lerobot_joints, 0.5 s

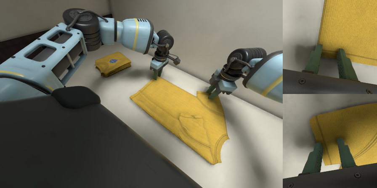R joints 127 3 -107 48 -76 80 -74, 660 -59 25, 1 0 -100, -89 -45 -1, 30. L joints 132 34 -110 78 -79 77 -53, 611 236 20, -1 0 -100, -100 8 1, 30. Torso joints 309. Base. Head 38 53. Camera 203 45 421, 48 37 -80, 61 -79 0
{"right_j1.pos": 127.3, "right_j2.pos": 3.3, "right_j3.pos": -107.0, "right_j4.pos": 47.6, "right_j5.pos": -76.1, "right_j6.pos": 79.8, "right_j7.pos": -74.1, "right_grip.pos": 27, "left_j1.pos": 131.8, "left_j2.pos": 34.0, "left_j3.pos": -110.3, "left_j4.pos": 78.2, "left_j5.pos": -79.1, "left_j6.pos": 76.6, "left_j7.pos": -52.8, "left_grip.pos": 27, "t1.pos": 309.3, "forward.pos": 0.0, "left.pos": 0.0, "turn_left.pos": 0.0, "pan.pos": 37.8, "tilt.pos": 53.0}

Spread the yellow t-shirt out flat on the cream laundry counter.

{"right_j1.pos": 126.6, "right_j2.pos": 3.2, "right_j3.pos": -107.2, "right_j4.pos": 47.3, "right_j5.pos": -76.4, "right_j6.pos": 79.3, "right_j7.pos": -74.2, "right_grip.pos": 27, "left_j1.pos": 131.0, "left_j2.pos": 33.9, "left_j3.pos": -110.5, "left_j4.pos": 77.9, "left_j5.pos": -79.5, "left_j6.pos": 76.0, "left_j7.pos": -52.8, "left_grip.pos": 27, "t1.pos": 309.3, "forward.pos": 0.0, "left.pos": 0.0, "turn_left.pos": 0.0, "pan.pos": 37.8, "tilt.pos": 53.0}
